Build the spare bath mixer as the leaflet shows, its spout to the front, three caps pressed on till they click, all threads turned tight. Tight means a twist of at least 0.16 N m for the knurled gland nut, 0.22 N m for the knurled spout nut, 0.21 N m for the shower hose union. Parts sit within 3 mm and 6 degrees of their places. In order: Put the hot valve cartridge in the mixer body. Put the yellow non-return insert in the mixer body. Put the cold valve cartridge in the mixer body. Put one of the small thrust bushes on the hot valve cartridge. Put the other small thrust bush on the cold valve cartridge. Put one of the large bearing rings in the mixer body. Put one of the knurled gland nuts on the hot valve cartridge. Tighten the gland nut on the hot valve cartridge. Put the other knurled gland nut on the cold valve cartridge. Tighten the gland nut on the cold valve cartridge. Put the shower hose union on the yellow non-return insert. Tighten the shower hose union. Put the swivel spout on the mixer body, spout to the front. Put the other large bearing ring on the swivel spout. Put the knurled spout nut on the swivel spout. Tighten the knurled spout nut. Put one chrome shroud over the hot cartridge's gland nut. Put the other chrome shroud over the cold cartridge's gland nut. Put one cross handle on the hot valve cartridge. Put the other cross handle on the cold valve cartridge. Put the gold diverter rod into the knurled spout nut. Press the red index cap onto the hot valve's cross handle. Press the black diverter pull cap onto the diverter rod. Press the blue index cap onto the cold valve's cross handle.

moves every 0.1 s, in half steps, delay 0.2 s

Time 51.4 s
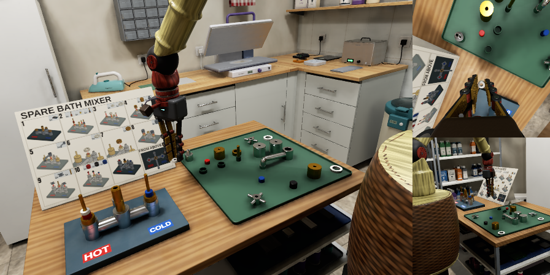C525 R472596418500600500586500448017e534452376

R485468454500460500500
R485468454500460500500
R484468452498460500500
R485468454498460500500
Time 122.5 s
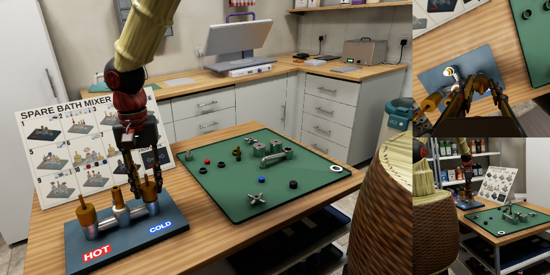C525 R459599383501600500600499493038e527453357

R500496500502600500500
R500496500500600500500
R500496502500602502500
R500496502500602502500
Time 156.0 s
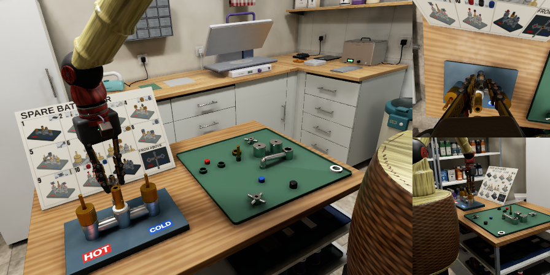C525 R436595387501600500579499561028e517465358

R502502500
R502504500
R502506500
R504506499
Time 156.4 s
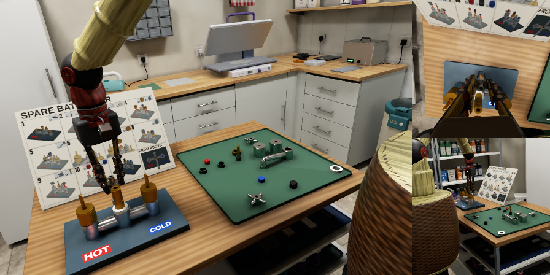C525 R435596387501600500579499561028e517466358

R504506499
R504504499
R504504499
R504502499
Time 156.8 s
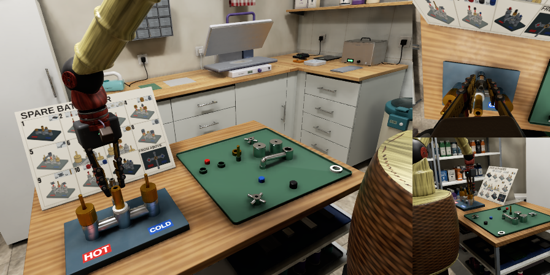C525 R435599387501600500579499561028e516467358

R504500499
R504502499
R504504499
R504506499
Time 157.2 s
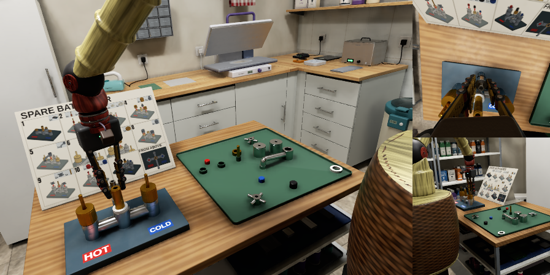C525 R435600387501600500579499561028e516468358

R502504500
hold
R503502497
hold
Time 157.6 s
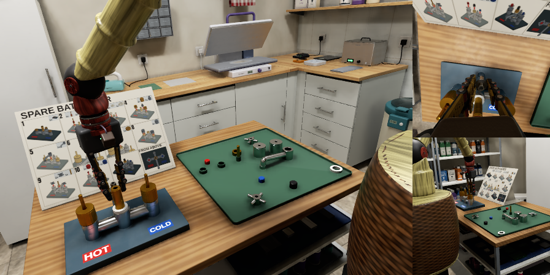C525 R435601387501600500579499561028e516469359

R502496500
hold
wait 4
R504496499500542500500
R504496499500586500500
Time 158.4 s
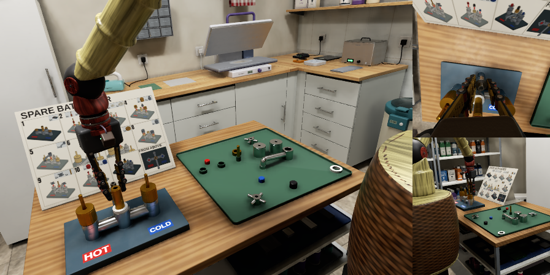C525 R435601387501600500579499561028e516469359

R504496499500608500500
R504496499500608500500
R504496499500608500500
R504496499500608500500
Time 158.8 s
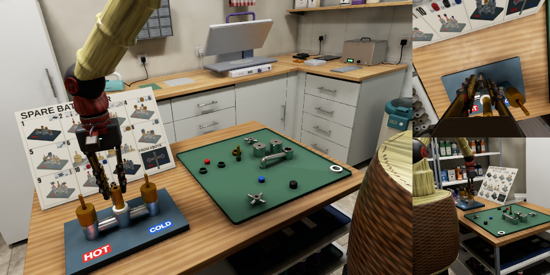C525 R435601387501600500600499507028e516469359

R504496499500608500500
R504496499500608500500
R504496499502608500500
R504496499502608500500
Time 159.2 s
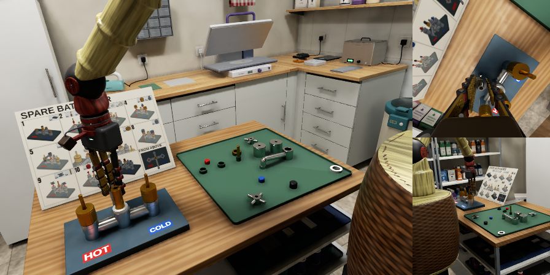C525 R436601387501600500576499435028e516468359

R503496497500608500500
R504496499500602502510
R504496499500568500509
R504496499500532500500
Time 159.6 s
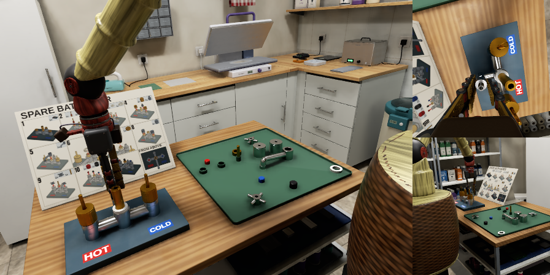C525 R436601387501600500508500400028e516468359

hold
hold
hold
hold
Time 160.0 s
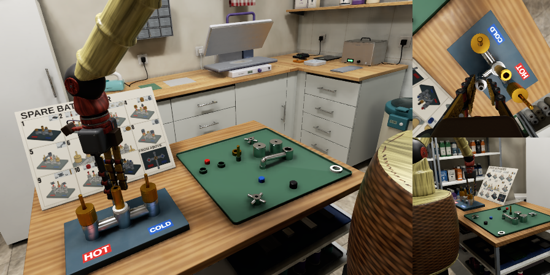C525 R436601387501600500485500401035e516468359

hold
hold
R504496499500458500500
R504496499500414500500
R502496500500394500500
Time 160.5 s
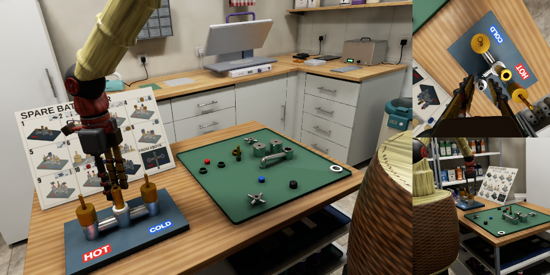C525 R436601387501600500496500400037e516468359

R502496500500392500500
R502498500500392500500
R504498499500392500500
R504496499500392500500
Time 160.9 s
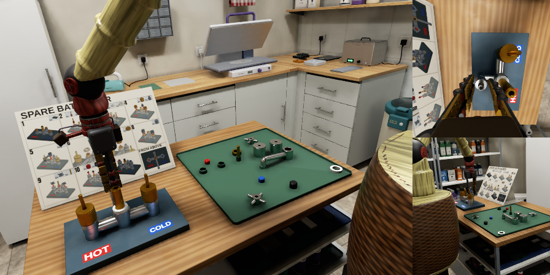C525 R435601387501600500567499426037e516469358

R504496499500392500500
R502496500500392500500
R502496500500392500500
R502496500500392500500
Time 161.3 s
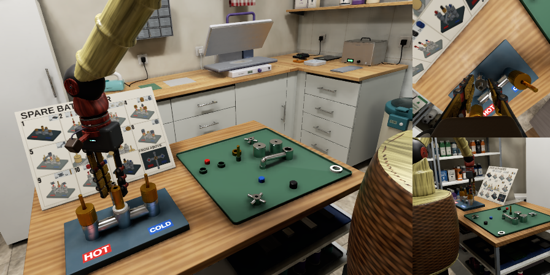C525 R436602387501600500600499494037e516469358

R504496499500392500500
R504496499500392500500
R504494499500392500500
R502496500500392498500
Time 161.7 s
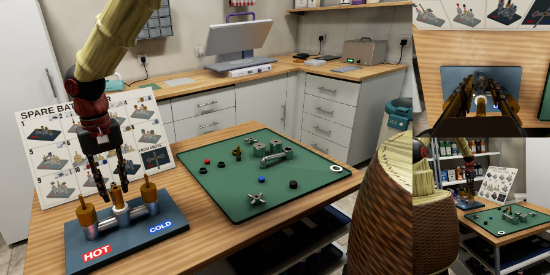C525 R435602387501600500575499567037e516468358

R502496500500392498500
R502496500500392500500
R504496499500392500500
R506496499500392500500
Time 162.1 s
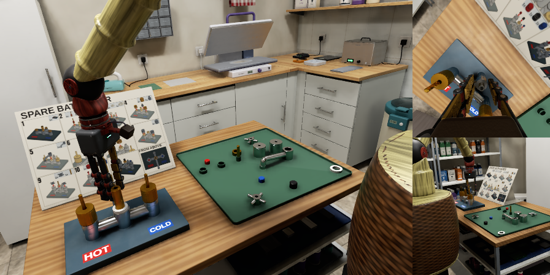C525 R435602387501600500506500600037e516469358

R504496499500390500500
R504496499500392500500
R502496500500392500500
R502496500500392500500
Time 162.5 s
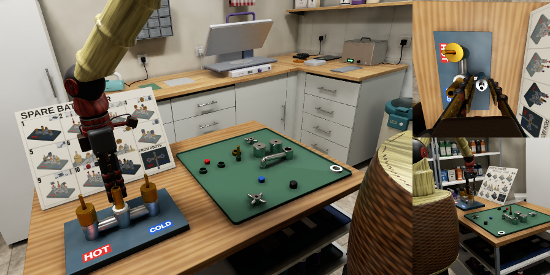C525 R436602387501600500433500575037e516469358

R502496500500392500500
R504496499500392500500
R504496499500392500500
R504494499500392500500
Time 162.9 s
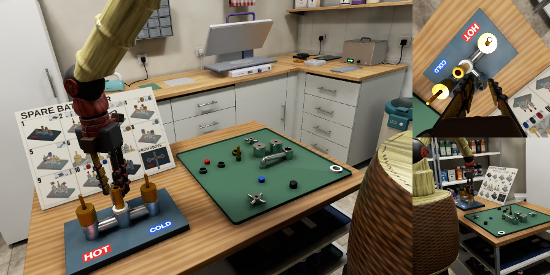C525 R435602387501600500400501506037e516469358

R504494499500392500500
R504496499500392500500
R502496500500398500463
R502496500500432500500
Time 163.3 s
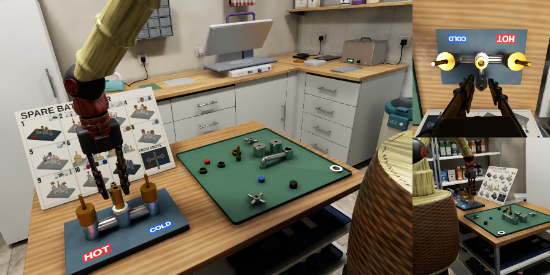C525 R436602387501600500425501434037e516468358

R502496500500468500500
hold
R504496499
hold
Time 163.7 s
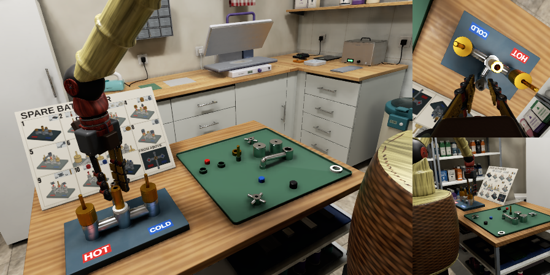C525 R435602387501600500450501413029e516469358

hold
hold
hold
R504494499500544500500
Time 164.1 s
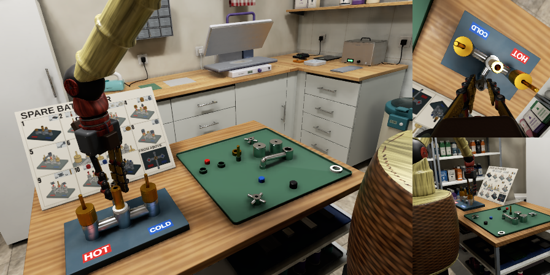C525 R435602387501600500450501413028e516469358

R504494499500586500500
R504494499500606500500
R504496499500608500500
R504496499500608502500
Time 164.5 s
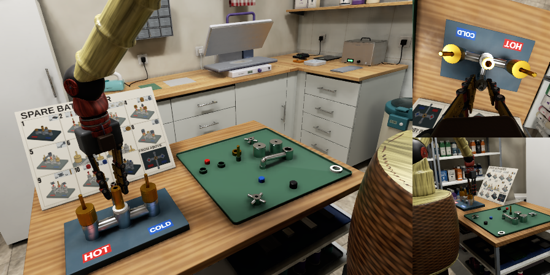C525 R435602387501600500415501447028e516469358

R504496499500608502500
R504496499500608502500
R504496499500610502500
R504496499500610502500
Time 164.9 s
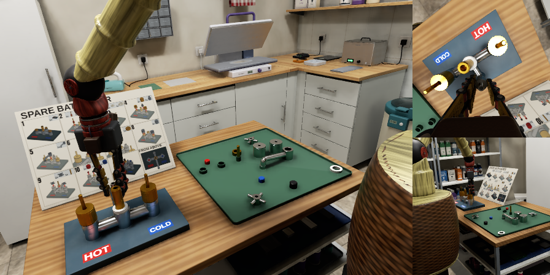C525 R435602387501600500403501523028e516469359

R504496499500608502500
R504496499500608502500
R504496499502608501500
R504496499502608500500
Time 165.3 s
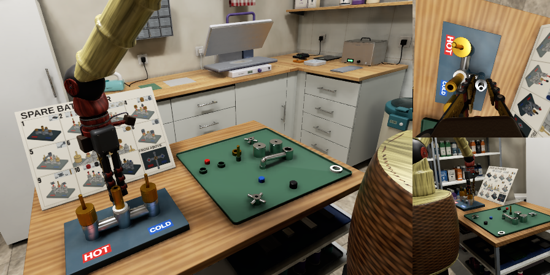C525 R435602387501600499447501585028e516469359

R504496499502608500500
R504494499502608501500
R504494499502608500500
R504494499502608500500
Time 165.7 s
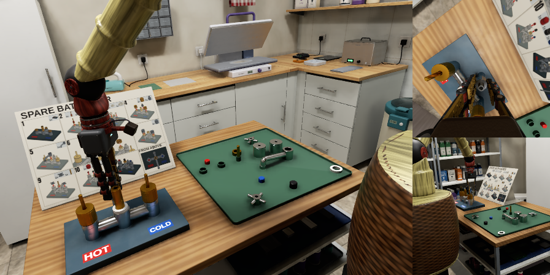C525 R435602387501600499523500597028e516469359

R504494499502608500500
R504494499502608500500
R504494499502608500500
R504494499502608500500
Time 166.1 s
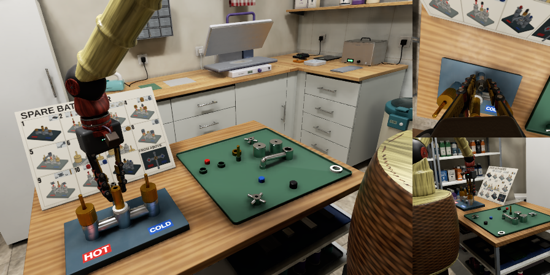C525 R435602387500600499585500553028e516469359

R504494499502610500500
R504494499501610498500
R504494499500608498500
R504494499500608500500
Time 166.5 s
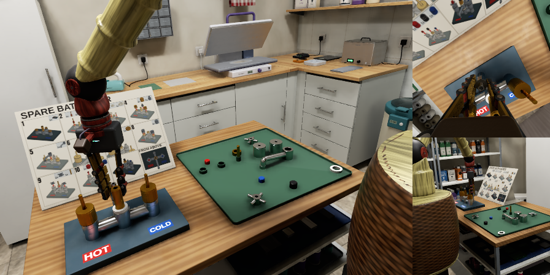C525 R435602387500600500597500477028e516469359

R504494499500608500500
R504494499500608500500
R504494499500608500500
R504494499500608500500
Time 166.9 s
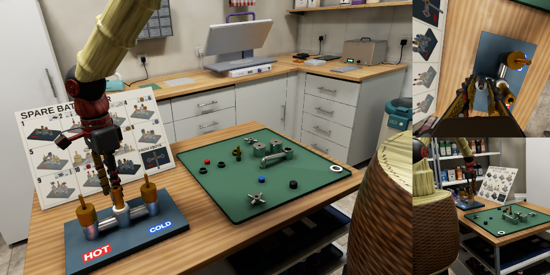C525 R435602387500600500553500415028e516469358

R504494499500602500510
R504494499500570500509
R504494499500532500500
R504494499500510500500
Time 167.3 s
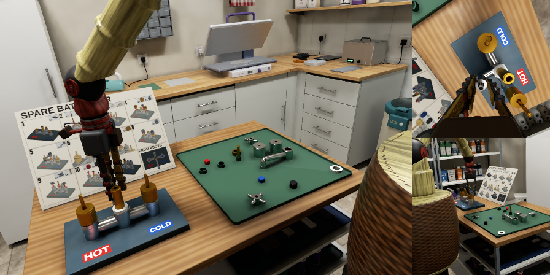C525 R435602387501600500489500401028e516469358

hold
hold
hold
hold
